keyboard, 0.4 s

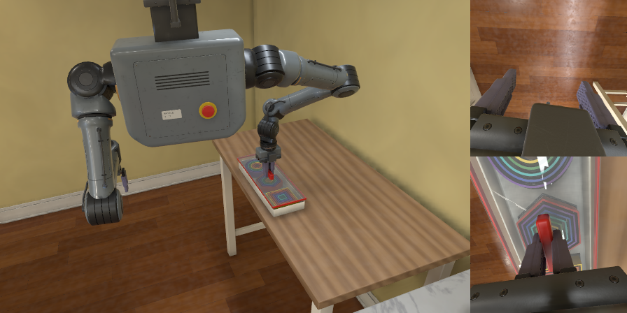R 102 822 1251, 0 100 0, 94 0 33, 15. L -514 781 1113, 0 100 0, 98 0 18, 94. Base. Camera 1753, -2 51 86, 100 5 0

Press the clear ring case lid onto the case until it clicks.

R> d1 f7 x15
